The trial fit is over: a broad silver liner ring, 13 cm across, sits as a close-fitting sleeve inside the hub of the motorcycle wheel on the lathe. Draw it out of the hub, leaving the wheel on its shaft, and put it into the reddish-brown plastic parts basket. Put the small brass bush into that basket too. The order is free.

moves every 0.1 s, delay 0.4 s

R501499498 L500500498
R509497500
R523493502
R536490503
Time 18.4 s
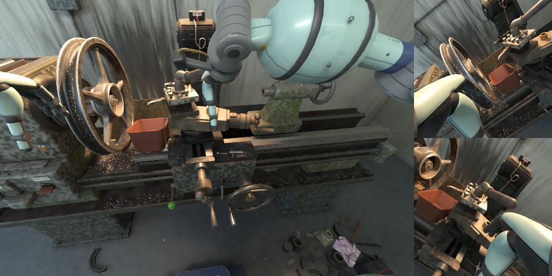C541 R502558342500600500487500599096t515488623i521606624m504606625r487607622e589519311 L416551315500600500513500401096t515512623i521394624m504394625r487393622e369499221

R544489503
R546489503
R546488504
R545488504
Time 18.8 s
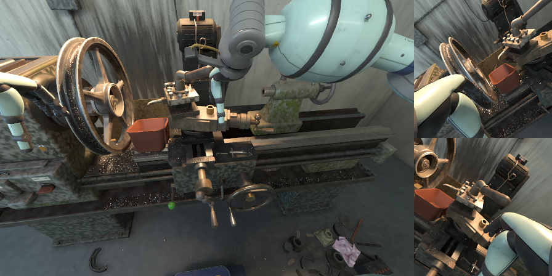C541 R511555344500600500487500599096t515488623i521606624m504606625r487607622e597520307 L416551315500600499513499401096t515512623i521394624m504394625r487393622e369499221

R546487505
R546488505
R547488504
R544488503
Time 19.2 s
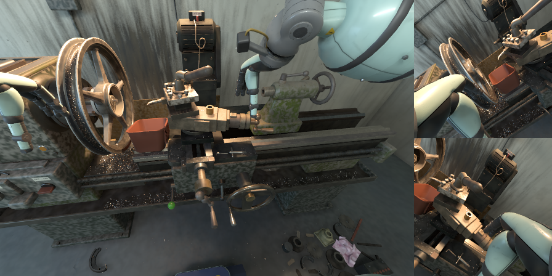C541 R531551346500600500487500599096t515488623i521606624m504606625r487607622e613523297 L416551315500600499513499401096t515512623i521394624m504394625r487393622e369499221

R541489504
R535491503
R529492503e506501492
R519495501
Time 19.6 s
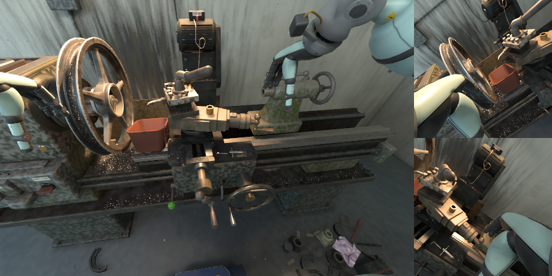C541 R551546349500600500487500599096t515488623i521606624m504606625r487607622e624526286 L416551315500600499513499401096t515512623i521394624m504394625r487393622e368499221

R508497499
hold
hold
hold
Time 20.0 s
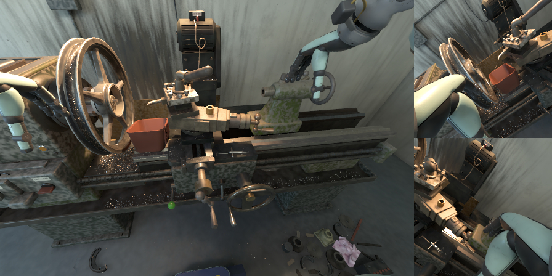C541 R564543351500600500487500599096t515488623i521606624m504606625r487607622e629527279 L416551315500600499513499401096t515512623i521394624m504394625r487393622e368499221

hold
R500498498
R499498497
hold
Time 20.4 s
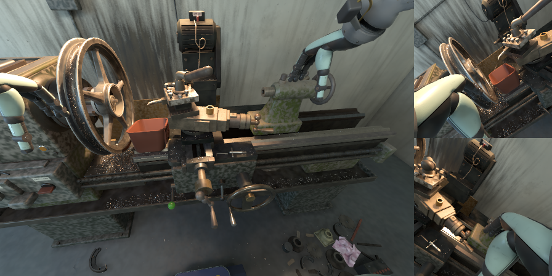C541 R564543351500600500487500599096t515488623i521606624m504606625r487607622e630527279 L416551315500600499513499401096t515512623i521394624m504394625r487393622e369499221

hold
hold
hold
hold
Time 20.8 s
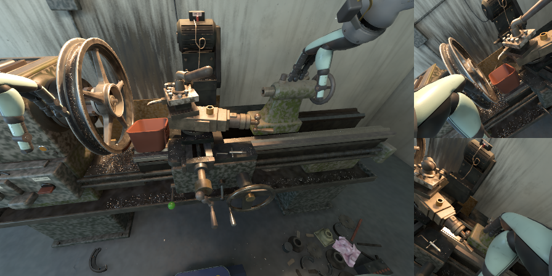C541 R564543350500600500487500599096t515488623i521606624m504606625r487607622e630527279 L416551315500600499513499401096t515512623i521394624m504394625r487393622e369499221

L498498498
L497497498501499499500
L495496497502499498500
L494496497502498498500e502497503
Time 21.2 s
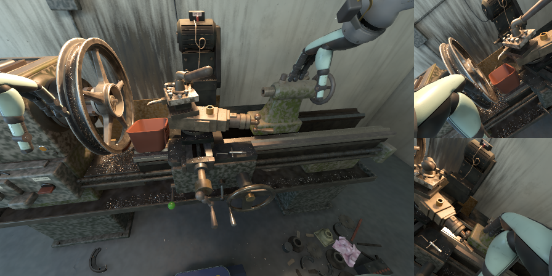C541 R564543350500600500487500599096t515488623i521606624m504606625r487607622e630527279 L416551315500600499513499401096t515512623i521394624m504394625r487393622e369499221

L493495497502498498500e503495502
L492494497503498498500e502497501
L491494496503498497500
L490494496504497497500e499502499
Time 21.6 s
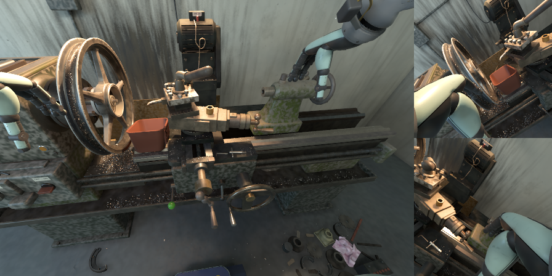C541 R564543350500600500487500599096t515488623i521606624m504606625r487607622e630527279 L414550315502600501515501401096t515512623i521394624m504394625r487393622e368500219

L489494496504497496500e500500497
L489493496504497496500e500500497
L489493496505497495500e499504497
L489493496505498494500e498506497
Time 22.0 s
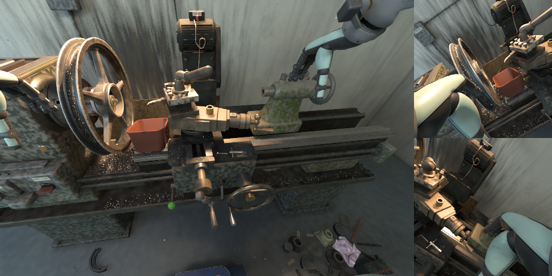C541 R564542350500600500487500599096t515488623i521606624m504606625r487607622e630527279 L411548315506600505518504402096t515512623i521394624m504394625r487393622e366503216

L489493496505498494500e498506497
L490494495505498494500e498506497
L491495495506498494500e498508496
L493494496506498493500e498506497
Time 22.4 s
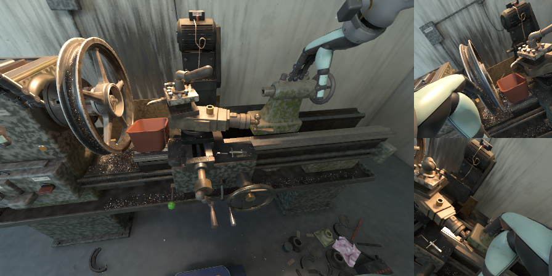C541 R564542350500600500487500599096t515488623i521606624m504606625r487607622e630527279 L407545314514598514522510403096t515512623i521394624m504394625r487393622e363510209

L495494496506499493500e499504498
L496495497506501493500e499505499
L499496498506502493500e497511503
L502495499507502493500e495517509
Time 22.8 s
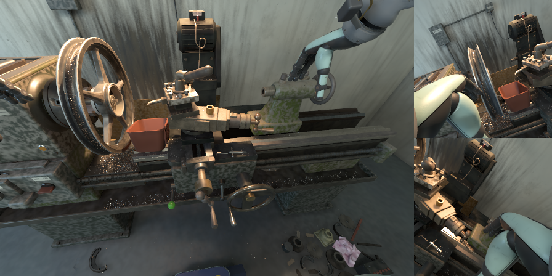C541 R564542350500600500487500599096t515488623i521606624m504606625r487607622e630527279 L404543315522595521526516405096t515512623i521394624m504394625r487393622e362516206

L505495501507503492500e492526515
L508494502507504493500e491531522
L511494503507505493500e490537528
L515492505507506493500e490539533
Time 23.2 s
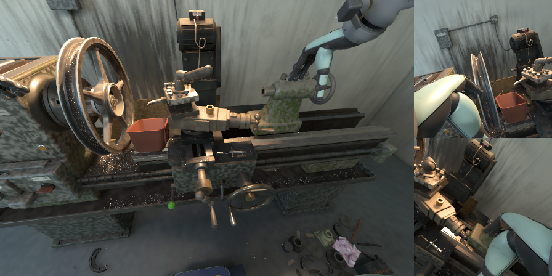C541 R564542350500600500487500599096t515488623i521606624m504606625r487607622e630527279 L405540316532590530526521406096t515512623i521394624m504394625r487393622e361521202

L519490507507507494500
L521489508507507494500
Re494500508 L523487508507507495500e496533543
L526486507507508496500e497528543
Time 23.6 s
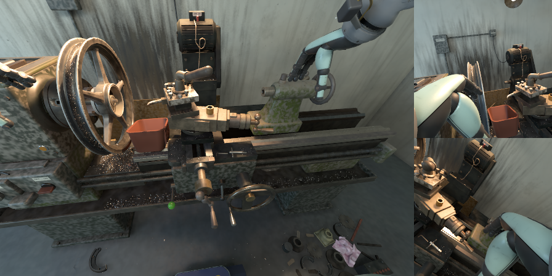C541 R564542350500600500487500599096t515488623i521606624m504606625r487607622e630527279 L409537320544582536524528407096t515512623i521394624m504394625r487393622e360528203

L531483506508509497500e499520545
Re495499507 L532484505507509498500e502513541
L532484504507509499500e502508540
L533483502506510499500e504504541
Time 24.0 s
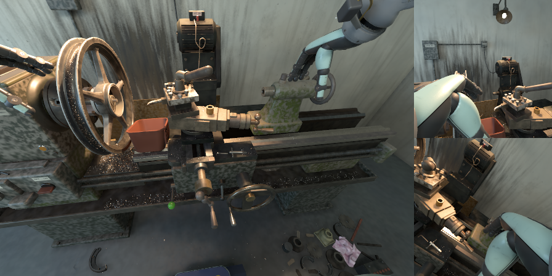C541 R564543350500600500487500599096t515488623i521606624m504606625r487607622e630527279 L419532324554574539517536408096t515512623i521394624m504394625r487393622e358537213

Re495499508 L535482501506510500500e506498539
L535483500506509501500e508494536
L535483498506509502500e508491534
L535484497506508503500e508489532
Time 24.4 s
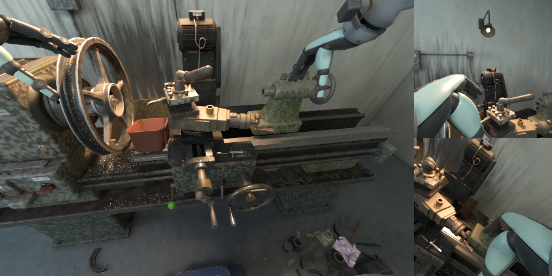C541 R564542350500600500487500599096t515488623i521606624m504606625r487607622e630527278 L436524327562569537503546411096t515512623i521394624m504394625r487393622e358541230

L534486496506508504500e509487530
L533486495506508504500e511483528
L532487494505507505500e511480525
L530489493505506505500e512480523
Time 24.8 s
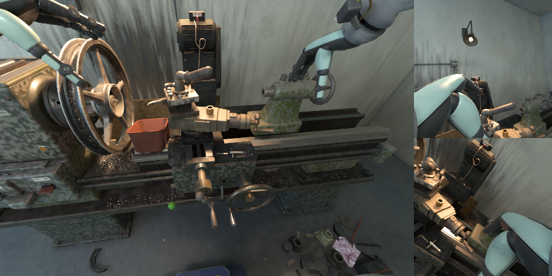C541 R564543350500600500487500599096t515488623i521606624m504606625r487607622e630527278 L451517327565568535489553416096t515512623i521394624m504394625r487393622e360536241

L528491492505506505500e512481520
L526492492505506506500e512481518
L524493493504505506500e512480516
L522494493504504506500e512480514
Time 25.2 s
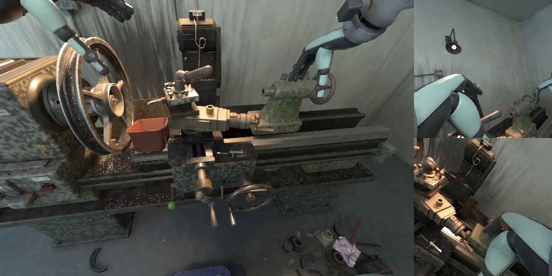C541 R564542350500600500487500599096t515488623i521606624m504606625r487607622e630527278 L465512325563570533476558422096t515512623i521394624m504394625r487393622e364527249

L520495493504503506500e511482512
L518496493504503506500e511484511
L516497493503503505500e510486509
L514498494503502505500e510486508
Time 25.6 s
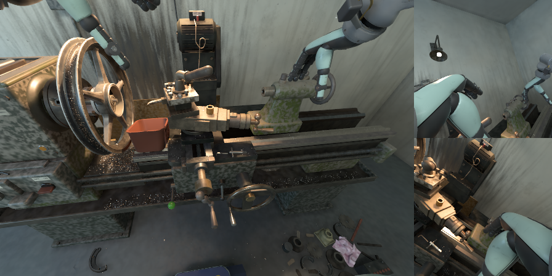C541 R564542350500600500487500599096t515488623i521606624m504606625r487607622e630527278 L476509323559574533465560428096t515512623i521394624m504394625r487393622e368517253

L512498495503501504500e509488507
L510498495502501504500e508490507
L508499495502502504500e507492507
L507499496502501503500e506494506
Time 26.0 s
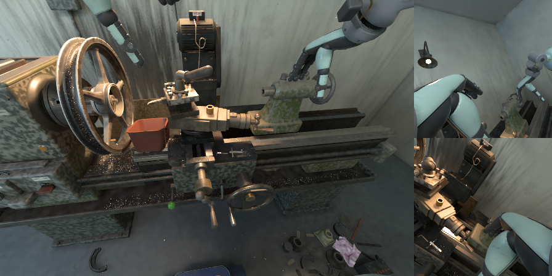C541 R564542350500600500487500599096t515488623i521606624m504606625r487607622e630527278 L482508321554577535457560433096t515512623i521394624m504394625r487393622e372509255

L505499497502500502500e506495506
L504500497e505498506
L503499497501501501500e504499506
Le503502507
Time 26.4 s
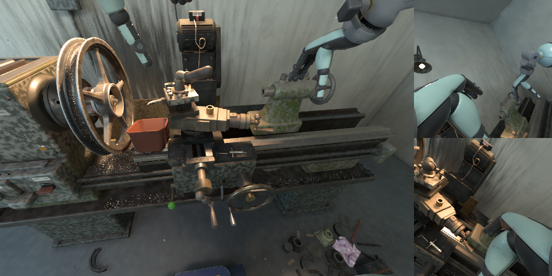C541 R564542350500600500487500599096t515488623i521606624m504606625r487607622e630527278 L486508320550578536452560436096t515512623i521394624m504394625r487393622e375504255

L501498498500500500500
L500499498
hold
hold
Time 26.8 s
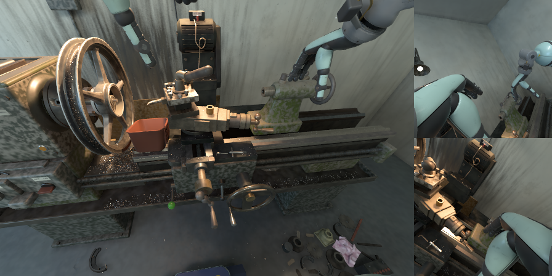C541 R564542350500600500487500599096t515488623i521606624m504606625r487607622e630527278 L487508320549579537451560437096t515512623i521394624m504394625r487393622e375502255

hold
L501499498
L501499497
hold
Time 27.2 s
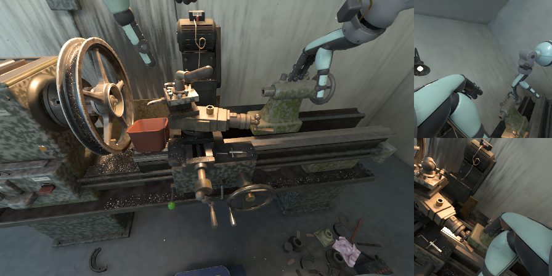C541 R564543350500600500487500599096t515488623i521606624m504606625r487607622e630527278 L487508320549579537451560437096t515512623i521394624m504394625r487393622e375502255

L501499497
hold
hold
L508509506500499505500t500499501i500501501m500502500r500502500
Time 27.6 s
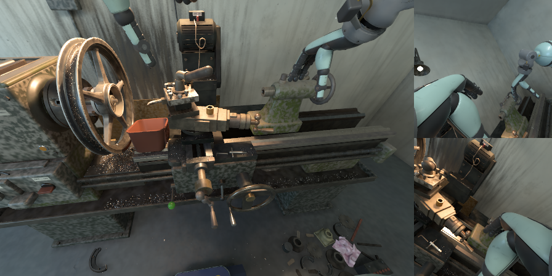C541 R564543350500600500487500599096t515488623i521606624m504606625r487607622e630527278 L487508319549579537451560437096t515512623i521394624m504394625r487393622e375502254

L516520514500498509500t500495501i500505501m500505500r500505500
L523529520500497512500t500492501i500508501m500508500r500508500
L525533523500497514500t500490501i500509501m500510500r500510500
L526535524500496516500t500490500i500510500m500511500r500510500e538490536
L525535524501496516500t500490500i500510500m500511500r500511500e542491535
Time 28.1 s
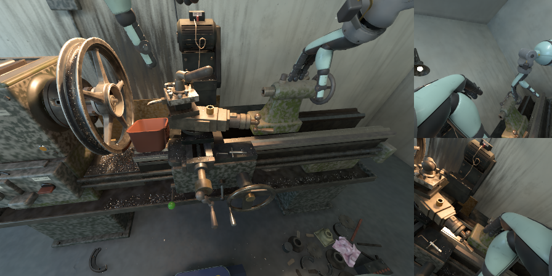C541 R564542350500600500487500599096t515488623i521606624m504606625r487607622e630527279 L489511322545581537449558436096t515511623i521396625m504395625r487395622e379500259

L526536524502496515500t500490500i500510500m500511500r500511500e544495534
L526537525502495515500t500494500i500510500m500510500r500510500
L524537526502495515500t500495500i500504500m500505500r500505500
L523537527502495514500t500496500i500503500m500503500r500503500
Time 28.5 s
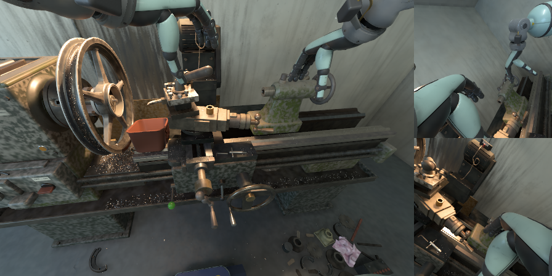C541 R564543350500600500487500599096t515488623i521606624m504606625r487607622e630527278 L498526332524589539441545433075t515499624i521408626m504408625r488407622e395494272

R500499499 L520536529502494514500t500496500e549510527
L516536531503494514500t500495500i500504500m500502500e550512524
L513534534503494514500t500499500i500501500m500501500
L509532537503493514500
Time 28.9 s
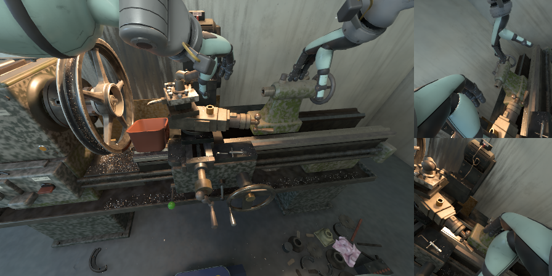C541 R564542350500600500487500599096t515488623i521606624m504606625r487607622e630527278 L508543344501591542436533430057t515490624i521418626m504418625r488418622e415493284

L506532539504493513500t500501500
L503531539504493512500e536541522
L500527537504494512500e528550522
L497524534504494510500e524551519
